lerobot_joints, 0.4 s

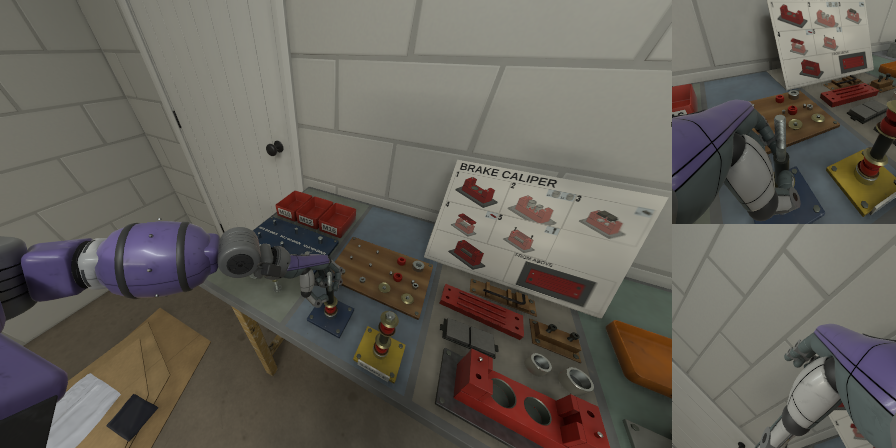R joints 38 50 21 129 -102 52 -103, 459 -226 468, 37 92 -9, 91 -35 21, 96, tips 15 -12 123, 21 106 124, 4 106 125, -13 107 122. L joints 68 71 -74 121 73 -28 38, 410 132 84, -16 -52 -84, -94 33 -3, 9, tips 17 -30 106, 17 -64 108, 6 -44 72, -10 -40 64. Torso joints 481. Base. Camera 141 28 523, 74 26 -63, 33 -94 0
{"right_j1.pos": 38.3, "right_j2.pos": 50.1, "right_j3.pos": 20.9, "right_j4.pos": 129.1, "right_j5.pos": -101.9, "right_j6.pos": 51.7, "right_j7.pos": -103.0, "right_grip.pos": 100, "right_thumb_x.pos": 15.0, "right_thumb_y.pos": -12.0, "right_thumb_z.pos": 123.1, "right_index_x.pos": 21.1, "right_index_y.pos": 105.6, "right_index_z.pos": 124.2, "right_middle_x.pos": 4.0, "right_middle_y.pos": 106.3, "right_middle_z.pos": 125.3, "right_ring_x.pos": -12.5, "right_ring_y.pos": 106.7, "right_ring_z.pos": 121.6, "left_j1.pos": 68.3, "left_j2.pos": 70.7, "left_j3.pos": -73.5, "left_j4.pos": 120.6, "left_j5.pos": 73.1, "left_j6.pos": -28.4, "left_j7.pos": 38.0, "left_grip.pos": 10, "left_thumb_x.pos": 17.5, "left_thumb_y.pos": -29.6, "left_thumb_z.pos": 106.5, "left_index_x.pos": 17.5, "left_index_y.pos": -64.2, "left_index_z.pos": 108.3, "left_middle_x.pos": 6.4, "left_middle_y.pos": -43.6, "left_middle_z.pos": 71.8, "left_ring_x.pos": -9.8, "left_ring_y.pos": -40.4, "left_ring_z.pos": 64.4, "t1.pos": 480.8, "forward.pos": 0.0, "left.pos": 0.0, "turn_left.pos": 0.0}

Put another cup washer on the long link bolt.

{"right_j1.pos": 38.3, "right_j2.pos": 50.1, "right_j3.pos": 20.9, "right_j4.pos": 129.2, "right_j5.pos": -102.0, "right_j6.pos": 51.7, "right_j7.pos": -102.9, "right_grip.pos": 100, "right_thumb_x.pos": 14.9, "right_thumb_y.pos": -12.0, "right_thumb_z.pos": 123.1, "right_index_x.pos": 21.1, "right_index_y.pos": 105.6, "right_index_z.pos": 124.2, "right_middle_x.pos": 3.9, "right_middle_y.pos": 106.3, "right_middle_z.pos": 125.3, "right_ring_x.pos": -12.6, "right_ring_y.pos": 106.7, "right_ring_z.pos": 121.6, "left_j1.pos": 70.2, "left_j2.pos": 72.4, "left_j3.pos": -72.8, "left_j4.pos": 120.0, "left_j5.pos": 78.3, "left_j6.pos": -30.3, "left_j7.pos": 33.7, "left_grip.pos": 11, "left_thumb_x.pos": 17.5, "left_thumb_y.pos": -28.6, "left_thumb_z.pos": 106.4, "left_index_x.pos": 17.5, "left_index_y.pos": -65.2, "left_index_z.pos": 107.3, "left_middle_x.pos": 6.4, "left_middle_y.pos": -43.5, "left_middle_z.pos": 73.5, "left_ring_x.pos": -9.8, "left_ring_y.pos": -40.6, "left_ring_z.pos": 65.3, "t1.pos": 480.8, "forward.pos": 0.0, "left.pos": 0.1, "turn_left.pos": 0.0}
